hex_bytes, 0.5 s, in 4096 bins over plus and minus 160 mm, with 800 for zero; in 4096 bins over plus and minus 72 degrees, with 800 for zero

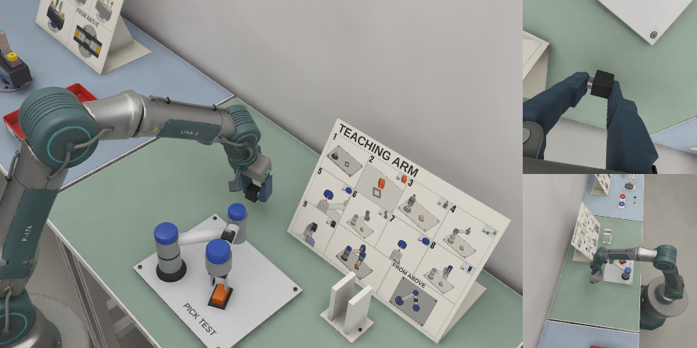R -26 1059 1025, 8 96 26, -85 -7 53, 34. Base. Camera 1134, 0 70 71, 100 0 0

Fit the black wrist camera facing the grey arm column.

A8F99657A8798C0BDFFFF800800800
